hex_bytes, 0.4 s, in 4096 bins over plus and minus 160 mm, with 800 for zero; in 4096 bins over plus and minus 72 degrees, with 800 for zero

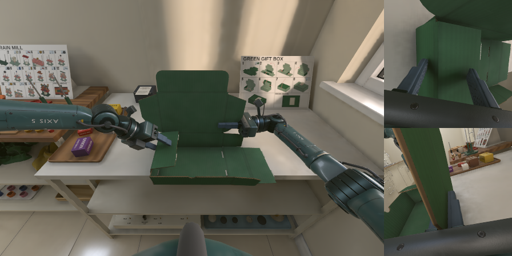R 115 356 464, -100 2 0, 1 6 100, 3. L -114 387 382, 54 78 31, 84 -50 -20, 64. Base. Head 0 39. Camera 478, 0 63 78, 100 0 0

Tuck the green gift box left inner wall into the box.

800800800800800800FFF75C76C9109738057FC8A4800800800800800
